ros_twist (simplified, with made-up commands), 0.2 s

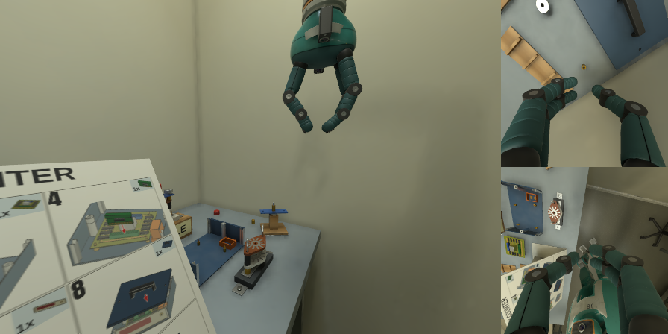R 422 -208 322, 0 0 -100, -55 -83 0, 14, tips 0 -16 146, 12 15 146, -12 15 147. L 519 485 131, 3 4 -100, -5 100 4, 21, tips 0 20 145, 12 -18 147, -12 -19 147. Base. Camera 196 -27 280, 95 -29 -11, -29 -96 0

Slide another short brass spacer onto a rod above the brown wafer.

right_twist: {linear: {x: 0.000, y: 0.000, z: 0.000}, angular: {x: 0.00, y: 0.00, z: 0.00}}
right_gripper: {position: 0.014}
right_thumb: {thumb_x: 0.000, thumb_y: 0.000, thumb_z: 0.000}
right_index: {index_x: 0.000, index_y: 0.000, index_z: 0.000}
right_middle: {middle_x: 0.000, middle_y: 0.000, middle_z: 0.000}
left_twist: {linear: {x: 0.000, y: 0.000, z: -0.050}, angular: {x: 0.00, y: 0.00, z: 0.00}}
left_gripper: {position: 0.022}
left_thumb: {thumb_x: 0.000, thumb_y: 0.000, thumb_z: 0.000}
left_index: {index_x: 0.000, index_y: 0.000, index_z: 0.000}
left_middle: {middle_x: 0.000, middle_y: 0.000, middle_z: 0.000}
cmd_vel: {linear: {x: 0.000, y: 0.000}, angular: {z: 0.00}}
